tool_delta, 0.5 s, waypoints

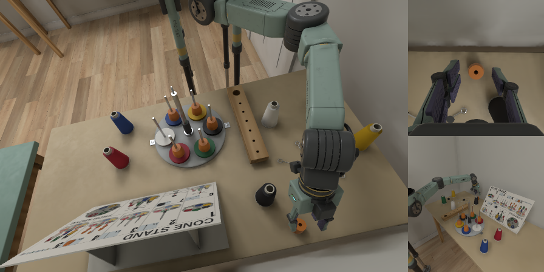R 180 553 51, 7 93 -37, -98 0 -19, 54. Base. Camera 646, -11 87 49, 99 13 0

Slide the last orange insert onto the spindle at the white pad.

R479501549500500500500 B500500500
